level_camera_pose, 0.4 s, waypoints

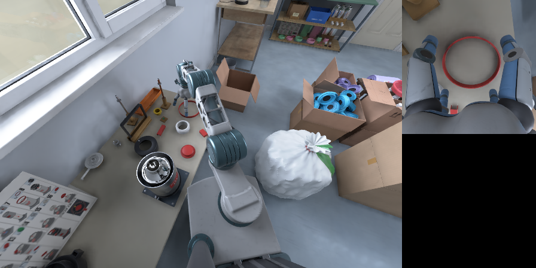R -94 729 715, 0 100 0, 100 0 -3, 160, tips 0 -93 157, 94 0 157, 0 94 158, -94 0 157. Base. Camera 784, 0 84 54, 100 0 0
R476682429500600500600500497160t500500500i500500500m500500500r500500500 B500500500

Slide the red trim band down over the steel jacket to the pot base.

R479689429500600500600500497160r501500500
